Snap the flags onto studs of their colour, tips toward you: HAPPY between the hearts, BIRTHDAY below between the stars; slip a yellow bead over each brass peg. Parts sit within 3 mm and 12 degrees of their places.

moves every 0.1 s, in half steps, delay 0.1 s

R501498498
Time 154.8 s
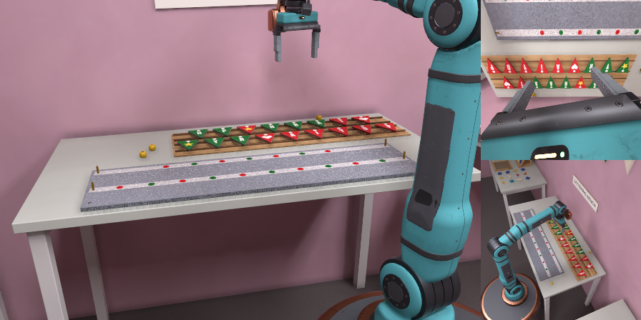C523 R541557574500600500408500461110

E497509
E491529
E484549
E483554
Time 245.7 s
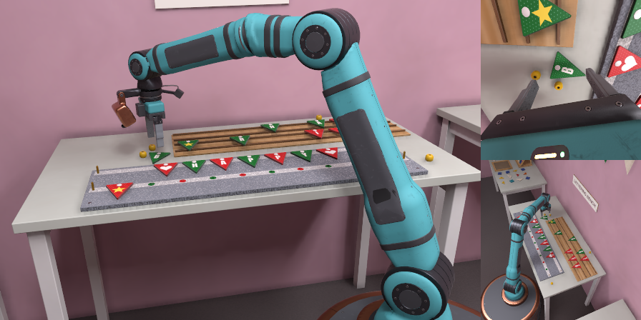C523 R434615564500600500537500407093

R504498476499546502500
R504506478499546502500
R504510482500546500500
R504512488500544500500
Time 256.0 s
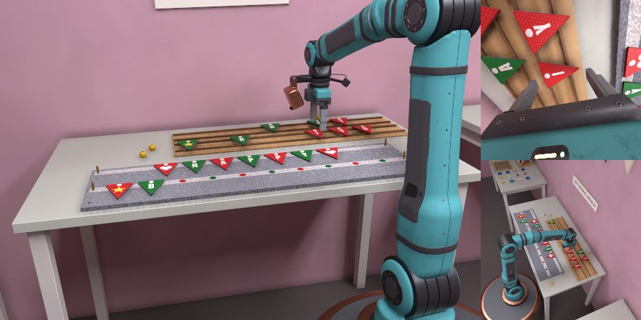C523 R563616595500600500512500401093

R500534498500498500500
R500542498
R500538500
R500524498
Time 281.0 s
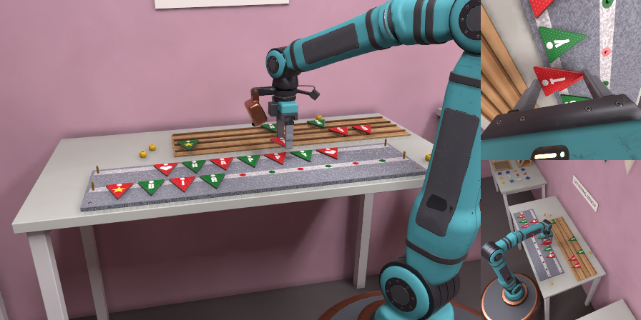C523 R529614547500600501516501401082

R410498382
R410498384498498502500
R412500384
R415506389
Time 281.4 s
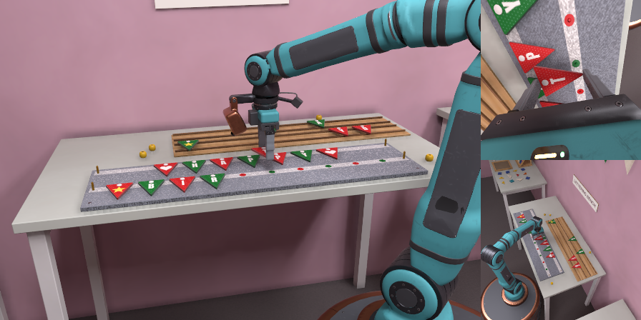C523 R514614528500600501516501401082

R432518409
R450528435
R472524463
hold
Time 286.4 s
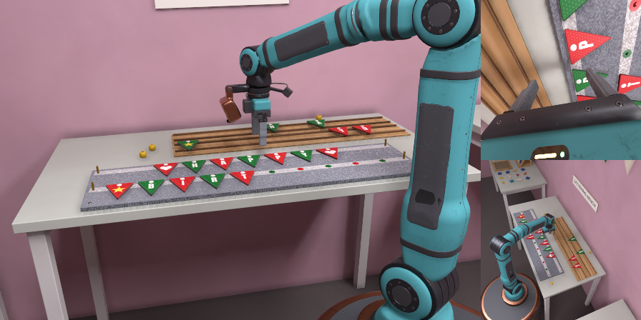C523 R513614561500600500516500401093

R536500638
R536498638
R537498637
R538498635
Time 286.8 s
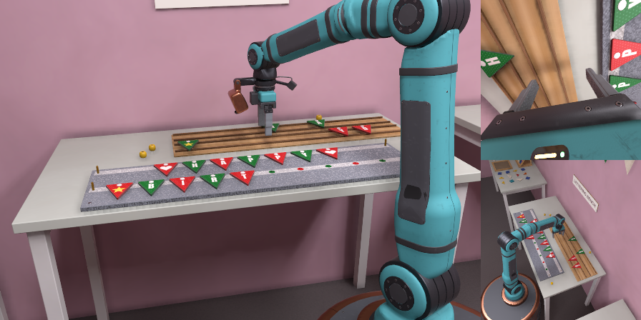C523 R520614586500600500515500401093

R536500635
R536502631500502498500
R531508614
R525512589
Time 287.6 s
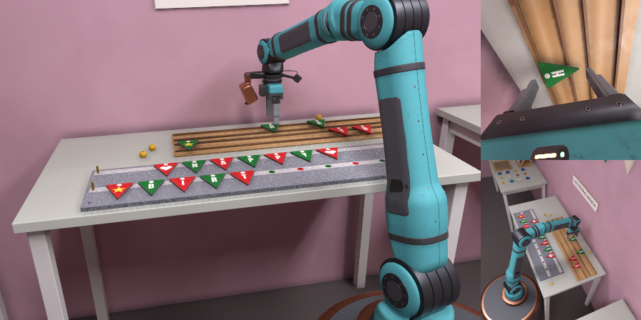C523 R527616615500600500515500401093

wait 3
R500496498
hold
R501496496
hold
R500498498
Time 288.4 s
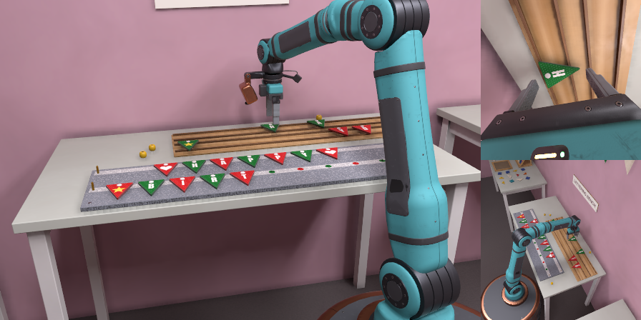C523 R527616615500600500515500401093

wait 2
R500516498
R500534498
R500542498
R500538498
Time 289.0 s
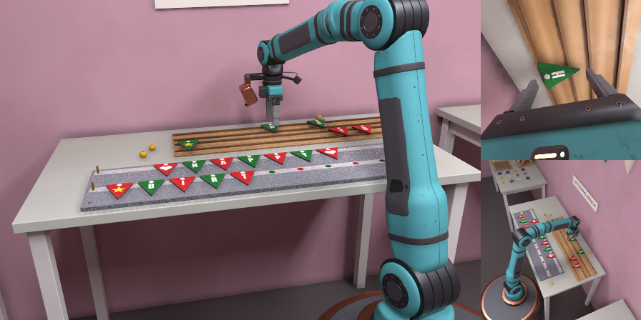C523 R527619615500600500515500401093

R500522498
R500510498
hold
R502498498500500500460
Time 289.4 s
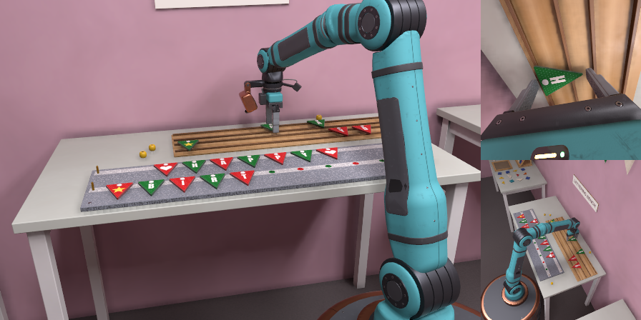C523 R527623615500600500515500401093

R502498498500500500460
R500498498500500500460
R500498498500500500490
R500494498500500500490
R501476496500500500490
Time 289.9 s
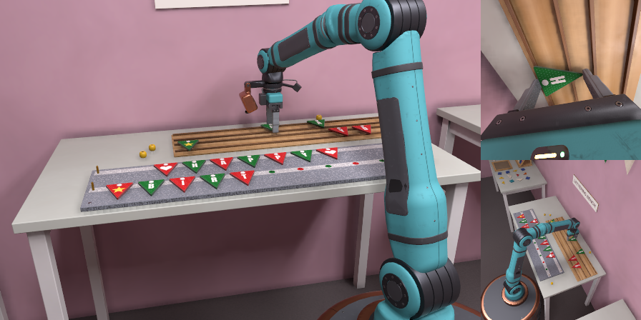C523 R527624615500600500515500401082

R500456488
R498444455
R496446417
R493460382
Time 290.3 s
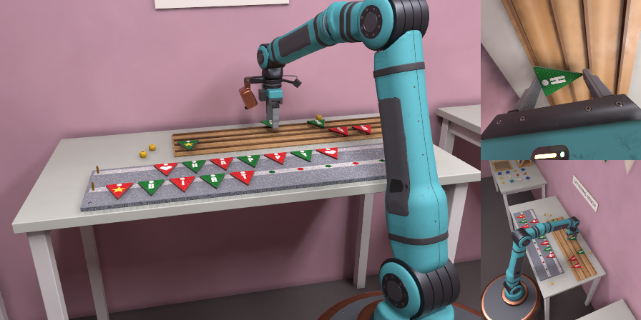C523 R527619613500600500515500401082

R492476361500498500500
R491490353
R492496349
R493498349
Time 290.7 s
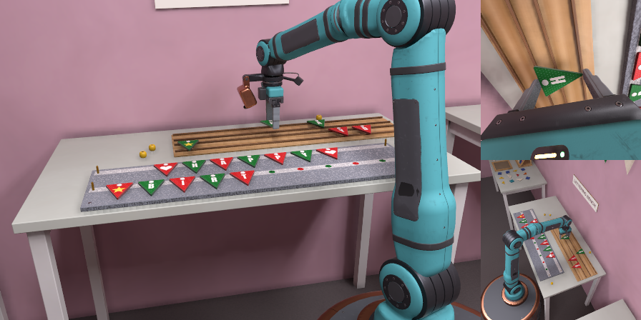C523 R525614589500600501515500401082

R493498349
R493498349
R491498349
R492498347500498502500
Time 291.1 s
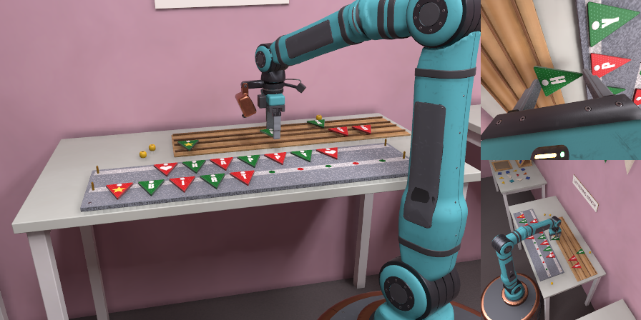C523 R524614568501600501516501401082

R492498347
R494498347
R492498349
R492502351498498500500
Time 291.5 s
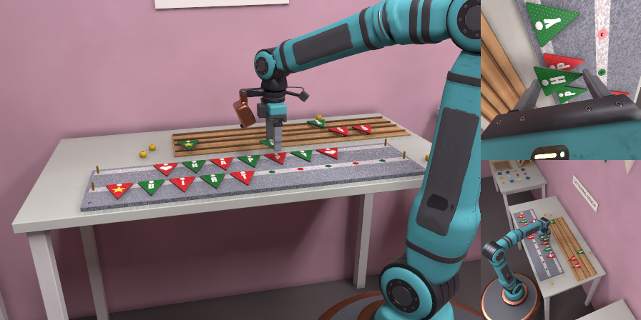C523 R522614540500600501516501401082

R493508359
R495520386
R496528418
R498522453
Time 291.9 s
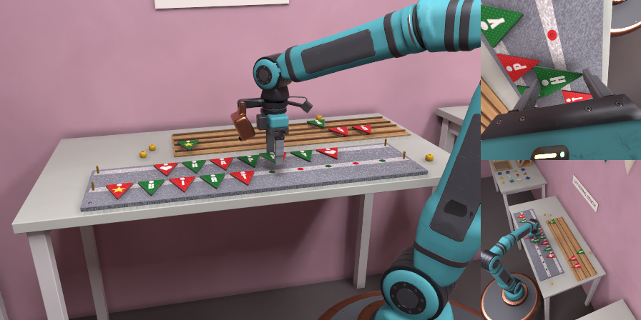C523 R521615520500600501517501402082

hold
hold
R501500496
hold
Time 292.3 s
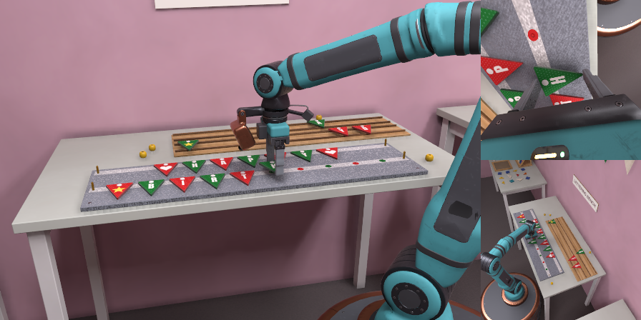C523 R521618514500600500517500401082

hold
R500510498
R500522498
R500528500
R500526500
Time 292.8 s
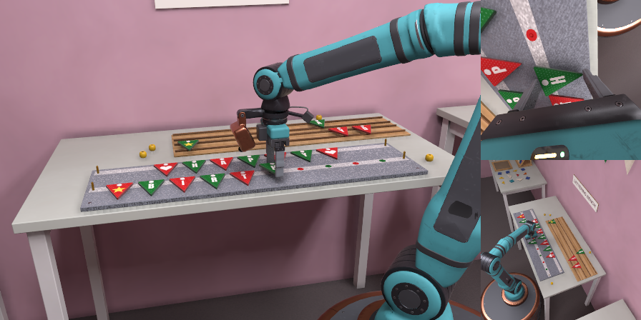C523 R521620514500600500517500401082

R500526500498500500500
R500528498496500499500
R500522498
R500520498
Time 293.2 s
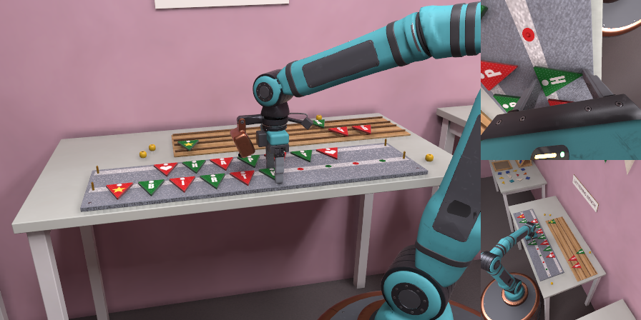C523 R520624515500600500517500401082

R500508498498500500500
R500498498500500500500
R500494498
R500494498502500500500
hold
hold
hold
R500498498500500500500
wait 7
R500498498500500500511
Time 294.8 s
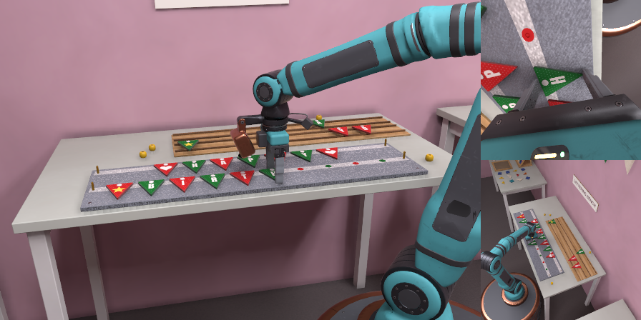C523 R521624514500600500517499401082

hold
hold
hold
R502494500
R502474500502500500500
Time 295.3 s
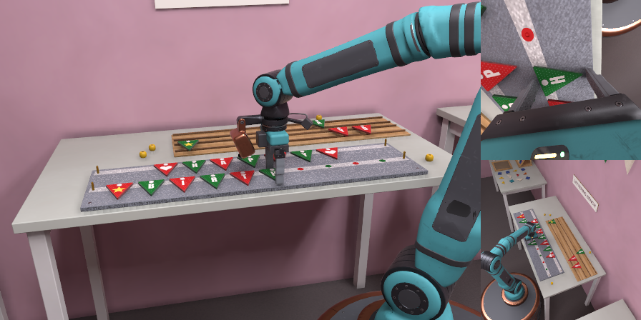C523 R520624514500600499517499401093

R509454508
R531444530
R557446557
R581462581
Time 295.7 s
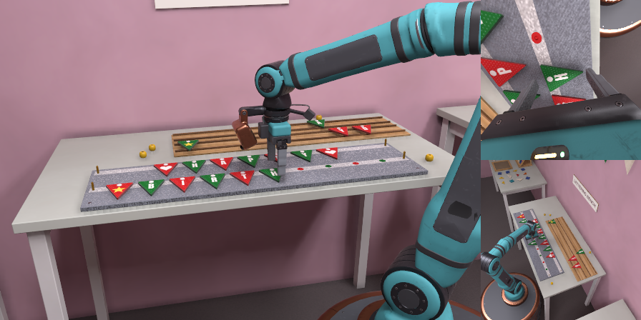C523 R524616518500600500517500402093

R595478596500502500500
R600490601
R602496603
R604498603
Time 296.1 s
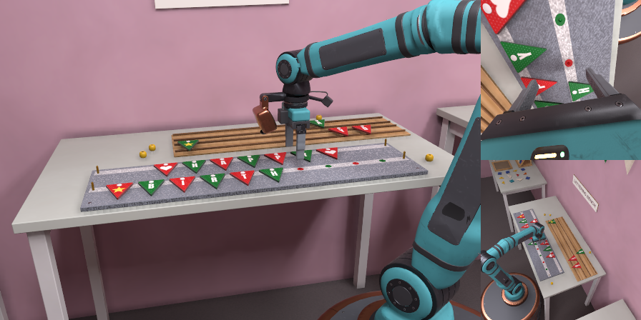C523 R537614532499600499517500401093

R604500605502502498500
R604500605
R605500604
R605498604
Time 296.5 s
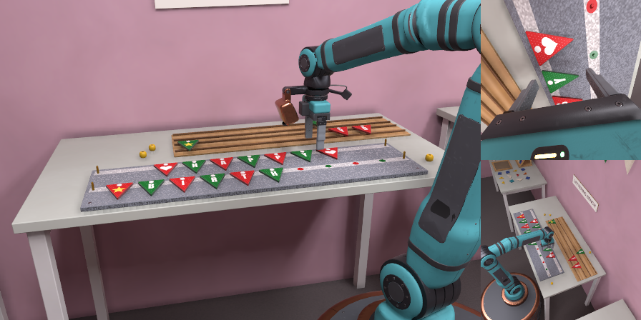C523 R554614549499600500516500401093

R605500606500502498500
R603498605
R603500605
R603498605502502498500
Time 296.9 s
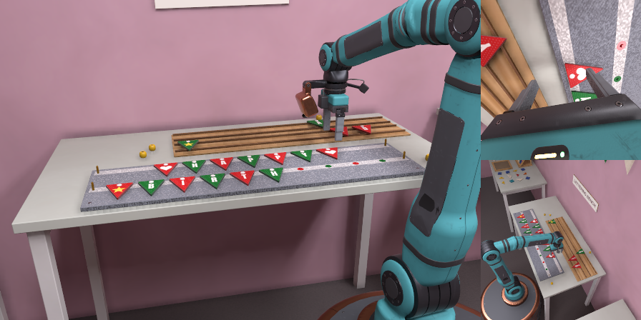C523 R573614569499600499515499401093

R604500605
R604500604
R604500604
R602500604500502498500
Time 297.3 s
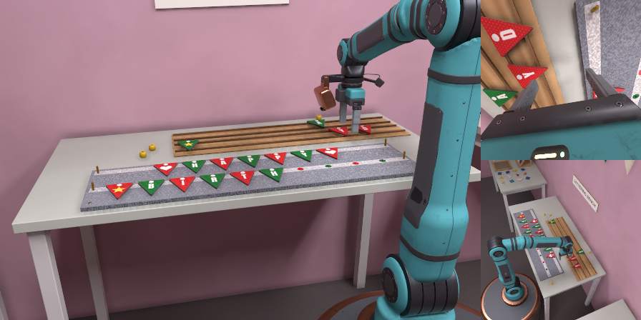C523 R589614586499600500514500401093

R597504599
R581510582
R562514563
R537510537
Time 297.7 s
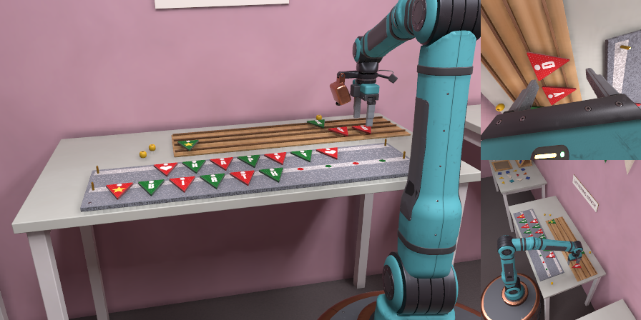C523 R602615599500600499513499401093

R518504517
hold
hold
hold
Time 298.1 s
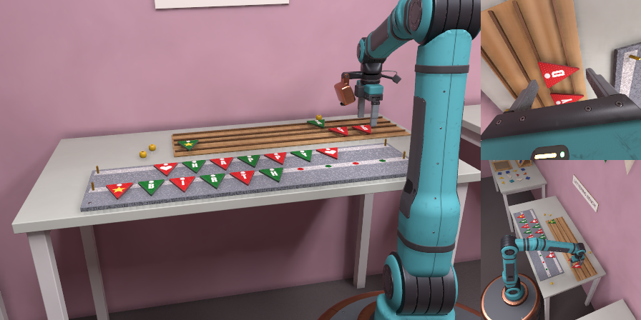C523 R606616603500600500513500401093

R498516498
R498534498500502500500
R498542498
R498538498
R498522498
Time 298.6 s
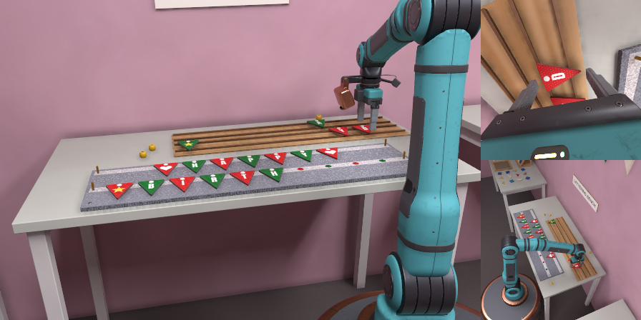C523 R605620603500600500513500401093

R500510498502500500500
hold
R500498498500500500460
R498496498500500500460
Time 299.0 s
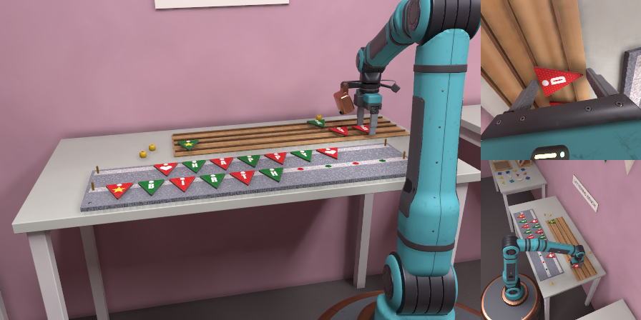C523 R605624603500600500513500401093

R498498498500500500460
R498498498500500500490
R498494498500500500490
R499478496500500500490
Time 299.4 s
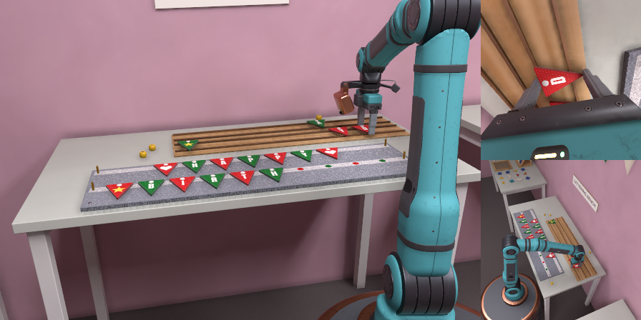C523 R605624603500600500513500401082

R493458491
R476446467
R453444438
R433460411500498500500
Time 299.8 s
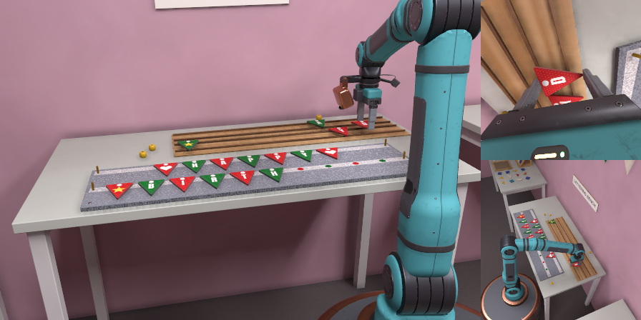C523 R603618600500600500513500401082

R420476395
R416490388500498500500
R414496386
R415496384500498502500
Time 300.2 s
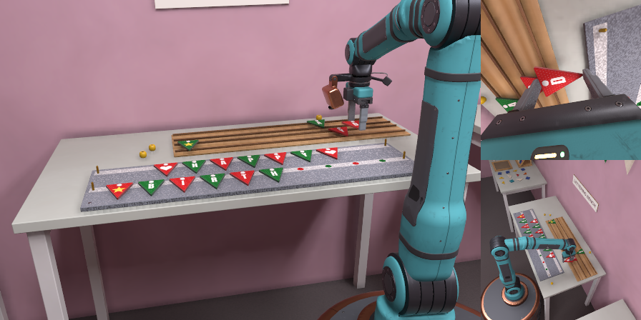C523 R589614581501600500514500401082

R413498383
R413498383500498502500
R413498385
R413498385
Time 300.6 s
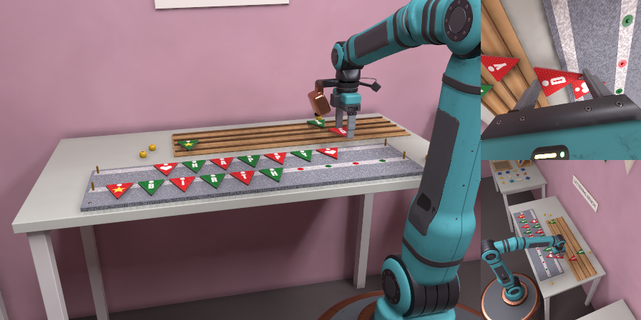C523 R577614565500600501514500401082

R414498384498498502500
R414498384
R414500384
R414500386500498502500
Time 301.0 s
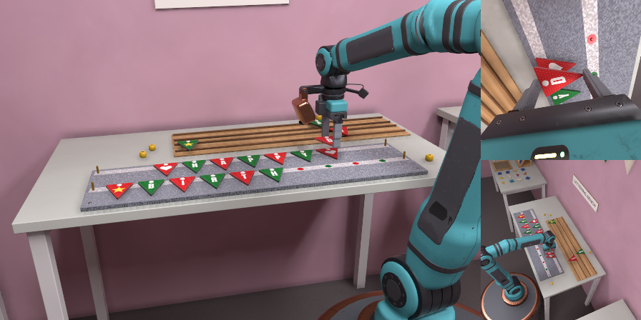C523 R561614544501600500515500401082

R414500386
R414502387500498502500
R418508392
R433518412498498502500
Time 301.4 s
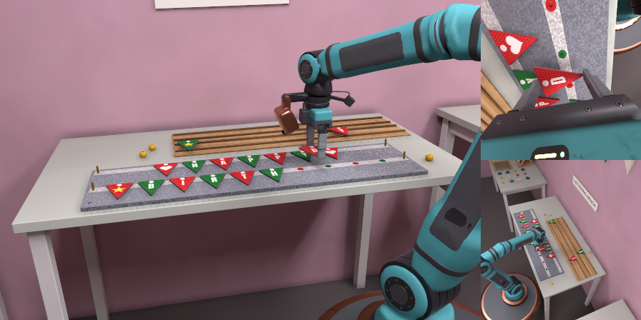C523 R547614526501600501516501401082

R454528436
R474524463
hold
hold
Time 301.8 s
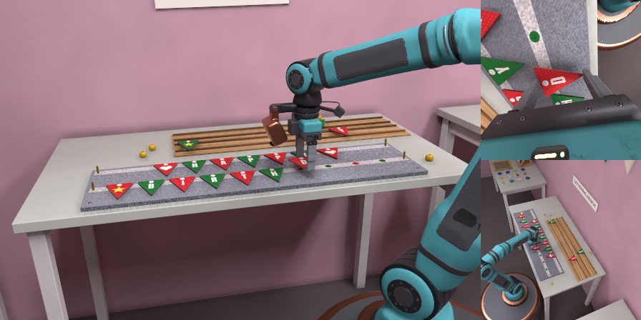C523 R541618518500600500517500401082

hold
hold
R500512500
R500524500
R500528498
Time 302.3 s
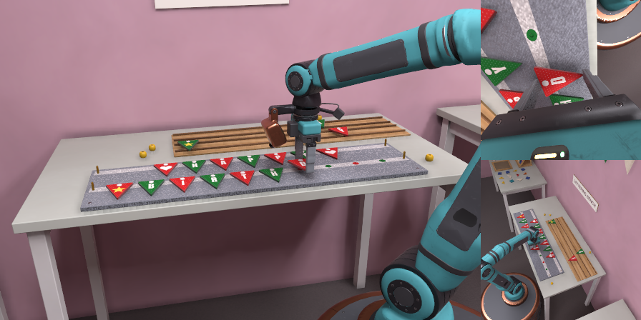C523 R541619518500600500517500401082

R500526498
R502526498498498500500
R502528498
R500522498496498499500
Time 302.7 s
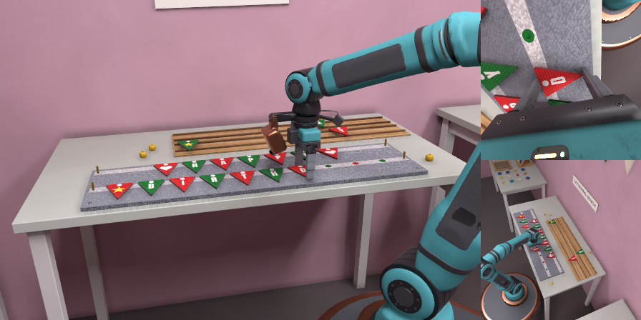C523 R541624518500600500517500401082

R500520498496500499500
R500508498498500500500
R498498498500500500500
R500494498
hold
R500494498502500500500
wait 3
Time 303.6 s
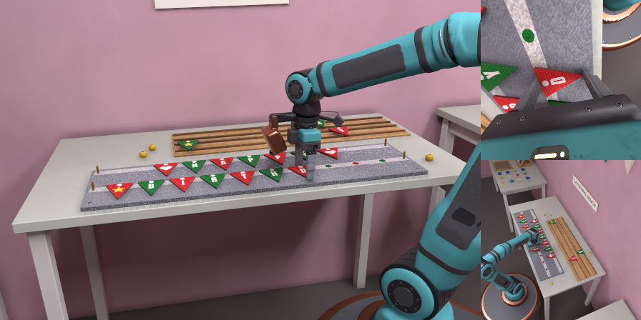C523 R541624518500600500517500402082

R500498498500500500500
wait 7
R500498498500500500511
hold
hold
hold
R500494500
R502474500502500500500
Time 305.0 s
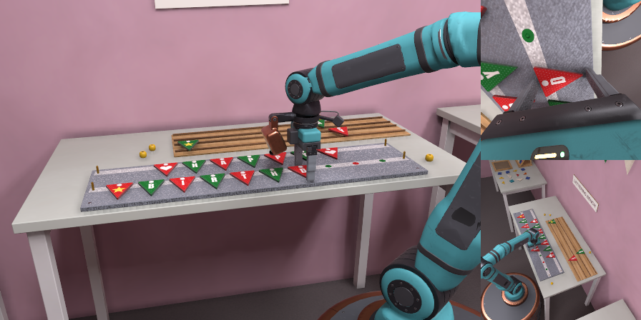C523 R541624518500600499517499402093

R502454511
R512444539
R521446575
R530464607
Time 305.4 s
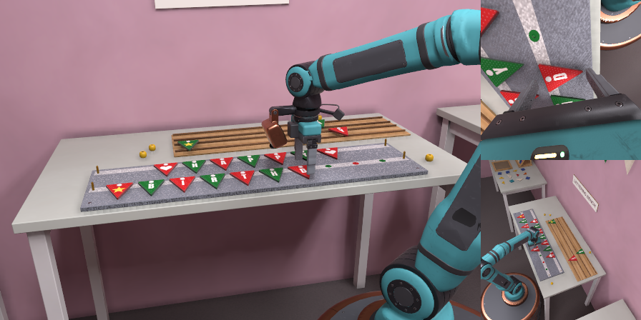C523 R542617521500600500517500402093

R535478624
R538490632
R539496637
R541498637
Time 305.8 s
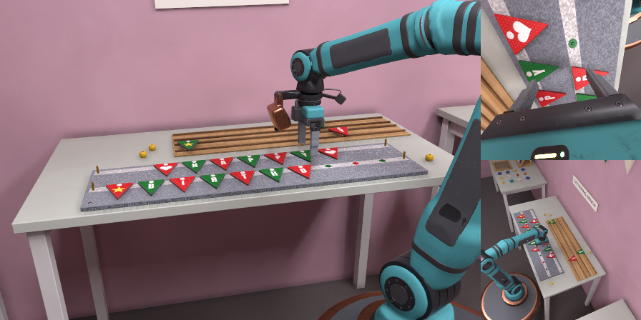C523 R547614541499600500517500402093

R541500637
R541500637502498498500
R541500639
R540500639
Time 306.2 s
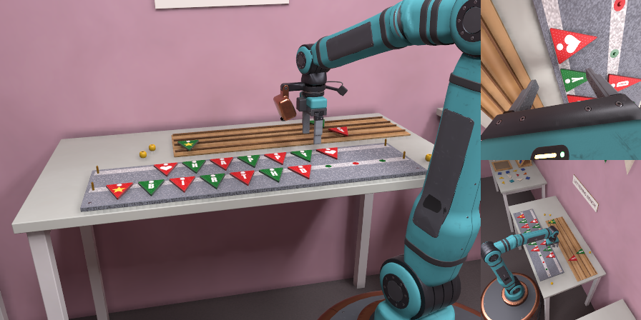C523 R553614564500600500518500402093

R540498637
R540498637
R538498637
R538500637500498500500
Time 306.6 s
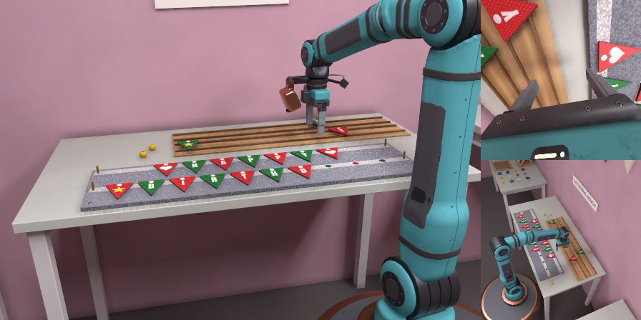C523 R559614584500600500518500402093

R538500635
R538502635
R537504627
R530508608
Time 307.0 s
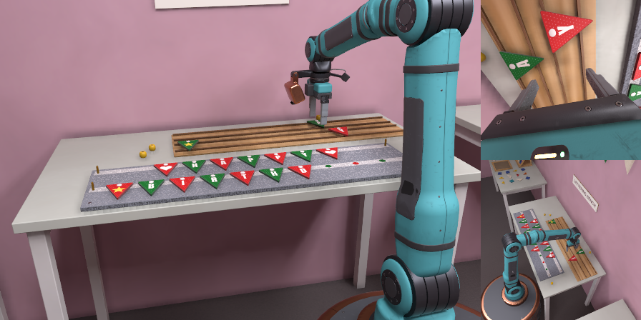C523 R566614609499600499519499402093

R523512580
R514508545
R508504520
hold
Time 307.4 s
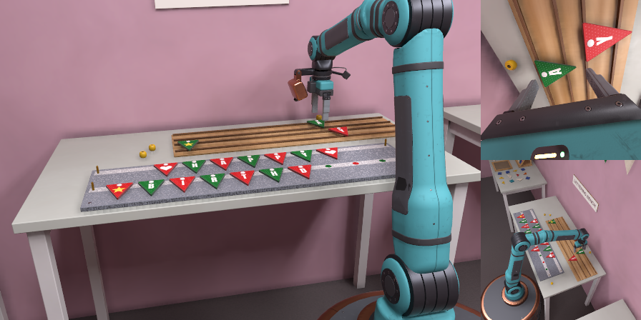C523 R569616622500600499519499402093

R500498500
hold
hold
hold
R498516498
